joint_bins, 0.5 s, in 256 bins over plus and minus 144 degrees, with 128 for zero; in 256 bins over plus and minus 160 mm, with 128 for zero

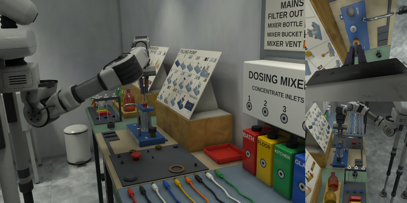R joints 31 112 -76 97 -66 100 -19, 688 179 220, 0 0 -100, -100 1 0, 11. Torso joints 550. Base. Camera 315 -1135 485, 29 93 -23, 95 -31 -5

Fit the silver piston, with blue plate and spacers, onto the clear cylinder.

128 127 127 130 127 126 129 1 128 128 128 128
